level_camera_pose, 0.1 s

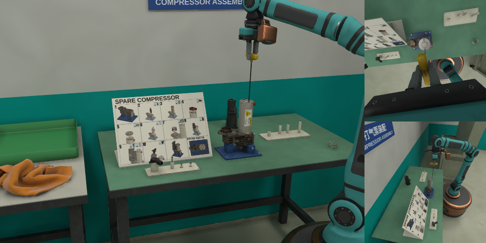R 295 258 1607, 0 100 -1, 93 1 37, 17. Camera 1444, 0 32 95, 100 0 0
R574565652500600499593501537017

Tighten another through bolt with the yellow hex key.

R574565652500600499600500509000
